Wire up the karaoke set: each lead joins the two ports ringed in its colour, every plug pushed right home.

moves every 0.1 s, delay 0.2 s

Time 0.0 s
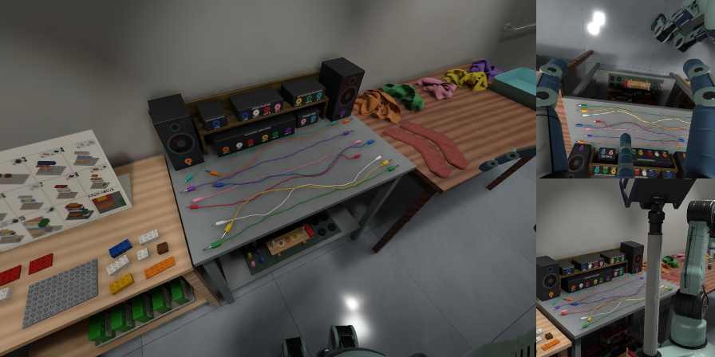C550 R628584312501600500400501494142t500418647i571541647m429541647e564509255 E497550

hold
B502498502
B508494507
B517489515
B525483523
B533478529
B539474534
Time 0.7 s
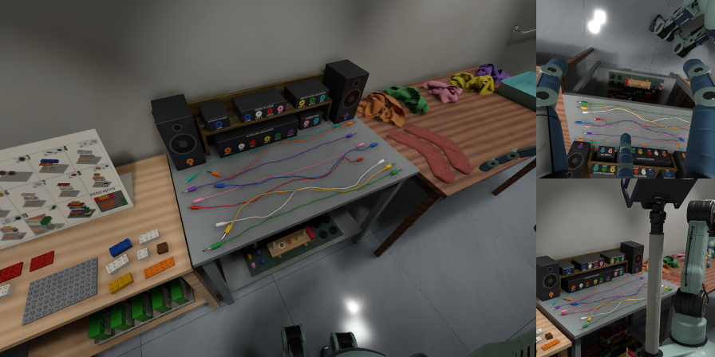C550 R628584312501600501400501494142t500418647i571541647m429541647e563509254 E497550

B544471538
B548468542
B550467545
B551467545
B551468544
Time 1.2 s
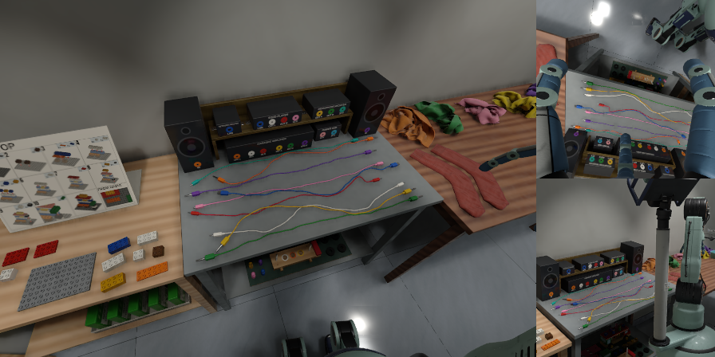C550 R628584312501600500400501494142t500418647i571541647m429541647e562509252 E497550

B548469542
B544471540
B538475534
B533478530
B526482523
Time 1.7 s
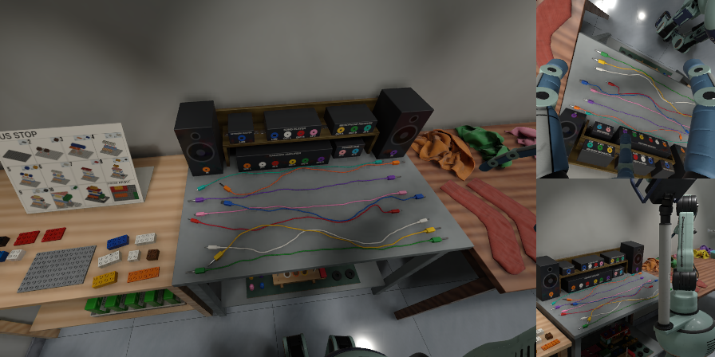C550 R628584312501600500400501494142t500418647i571541647m429541647e562509252 E497550

B519487517
B510493509
hold
hold
hold
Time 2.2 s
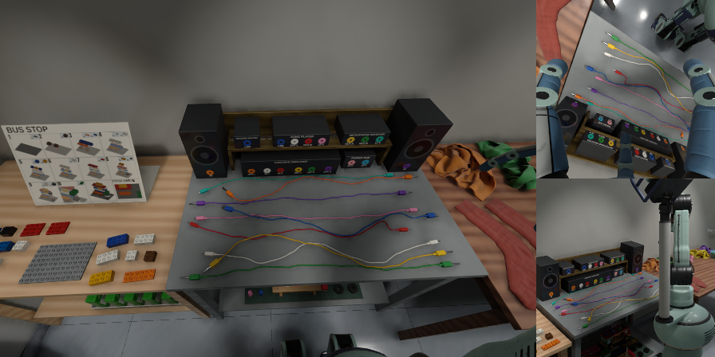C550 R628584312501600500400501494142t500418647i571541647m429541647e563509254 E497550

hold
hold
hold
hold
E494504
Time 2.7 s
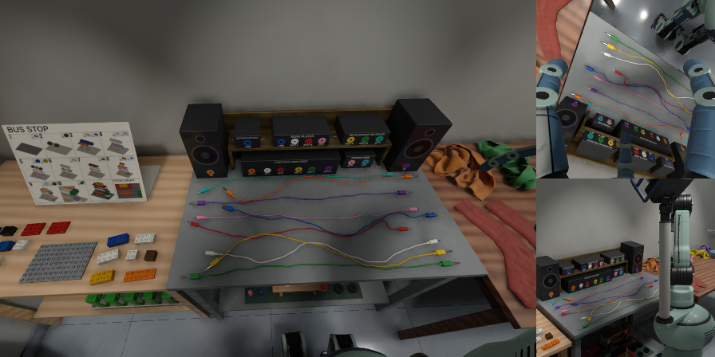C550 R628584312501600500400501494142t500418647i571541647m429541647e564509255 E497550

E477515
E458528
E452532
E464524
hold
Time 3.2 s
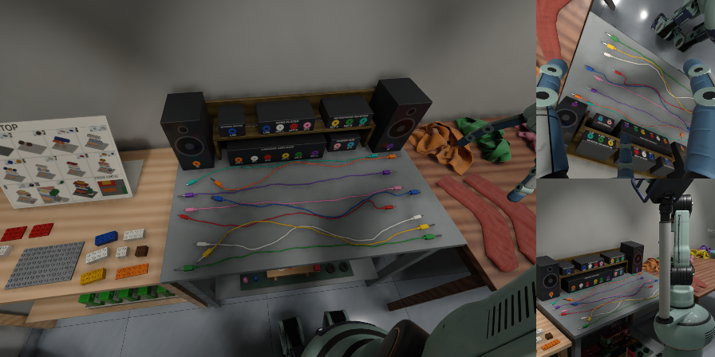C554 R619583326501600500401501483142t500418647i571541647m429541647e561507263 E490554

hold
hold
hold
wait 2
R504500505503502498500t500505500i495497500m505497500
R509499511506505496500t500512500i490494500m510494500
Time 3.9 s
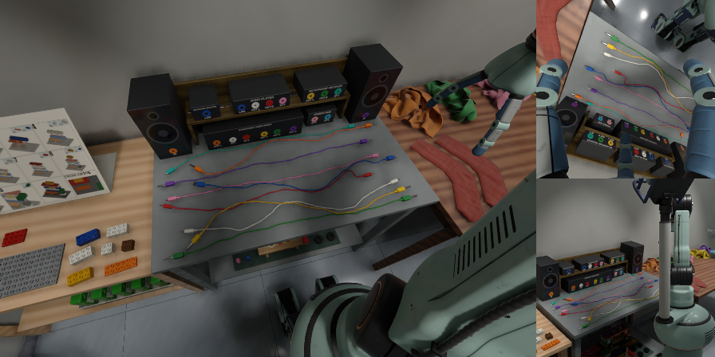C558 R609581338501600500403501474142t500418647i571541647m429541647e557506269 E485558

R513498517508507494500i490494500m510494500
R516497522511508493500t500509499i491495499m509495499
R518495524513509492500t500506500i491495500m509495500
R519493524514510492500t500506500i490495500m510495500
R518491525515510492500t500506500i490494500m510494500
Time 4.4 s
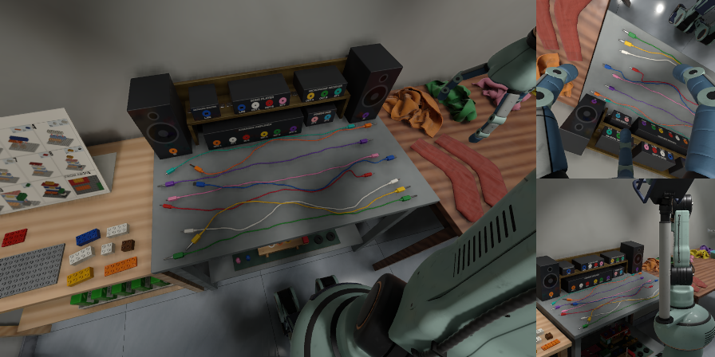C558 R615580345509599512402511484121t500431647i559534647m441534647e557506269 E485558

R518489526515510493500t500507500i490494500m510494500
R517487525516510493500t500508500i490494500m510494500
R517486524517510494500t500508500i490494500m510494500
R515483524517509494500t500508500i490494500m510494500
R513482523517508494500t500508500i490494500m510494500
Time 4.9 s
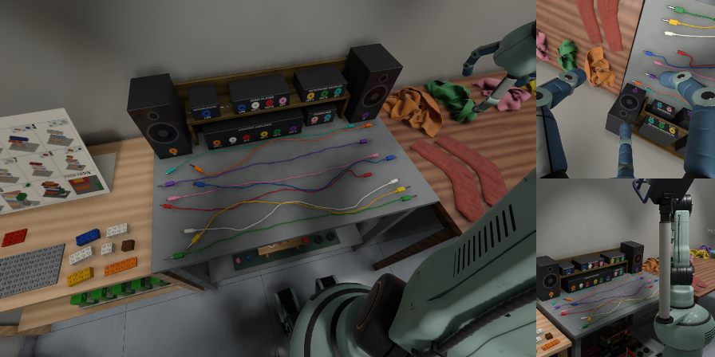C558 R625575360527590535404525508092t500441647i545526647m455526647e557506269 E485558

R512481523517508495500t500509500i489494500m511494500
R510480522517508496500t500511500i489494500m511494500
R508478522518507497500t500512500i489494500m511494500
R507477521519506497500t500512500i489494500m511494500
R505475520519505497500t500512500i495497500m505497500
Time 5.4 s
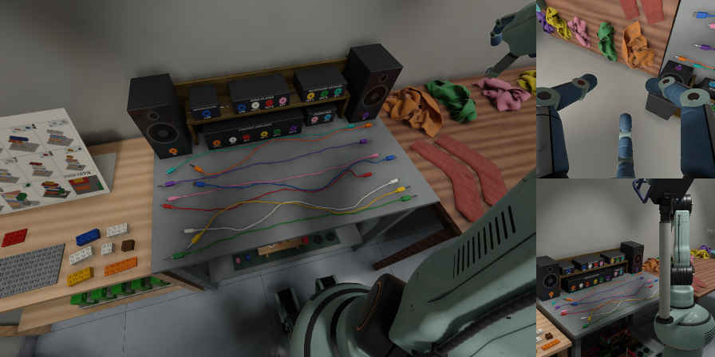C558 R633564373541572556409527532060t500455647i530517647m470517647e557506269 E485558

R503474519519504498500t500512500i495497500m505497500
R501474518519504498500t500512500i497498500m503498500
R498473518519504499500t500503499i494496498m506496498
R494473518520502500500t500513494i481489490m519489490
R493473516519502500500t500505498i494497497m506497497
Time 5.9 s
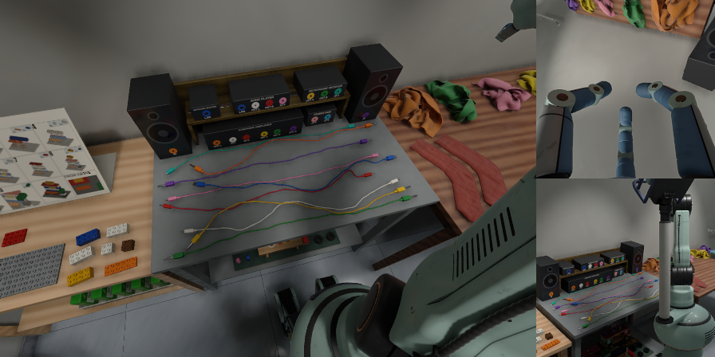C558 R636550385550548572414516548032t500474647i520511647m480511647e556506269 E485558

R492477512517501500500t500514495i486492492m514492492
R490481511515499501500t500497503i510506505m490506505
R488482511514498501500t500500501i501500501m499500501
R484480512515497502500t500494504i511506505m490507505
R479479514517496504500t500497502
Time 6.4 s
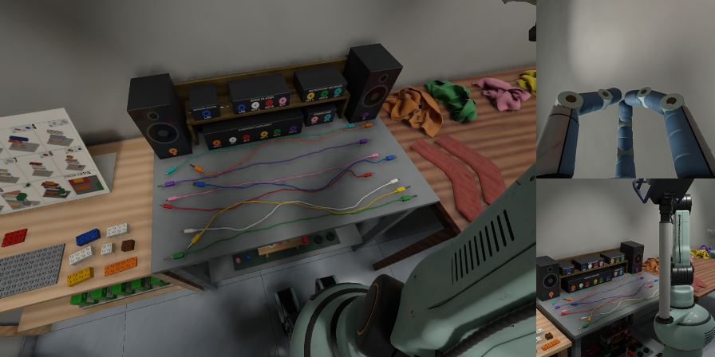C558 R632535393552522583415498553004t500486643i507504641m493504641e555506268 E485558

R472482515517494506500i506504503
R466488515516492507500
R460494516513490509500
R455499517510488510500
R452505517507486511500
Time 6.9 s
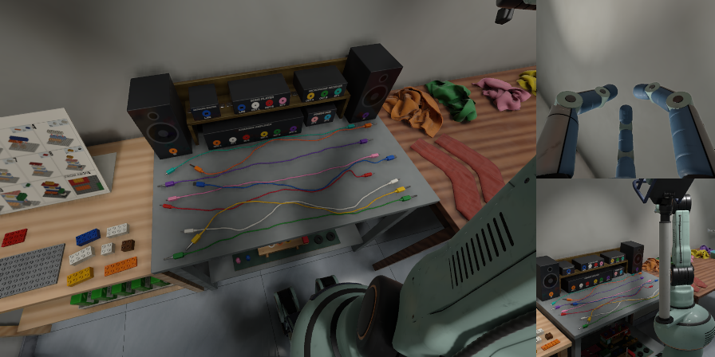C558 R618525400543500590412475541024t500480647i517510647m483510646e554506268 E485558

R450510516505485511500
R449513515503485511500
R449515513501485511500
R450517511499485512500
R450518510498486511500
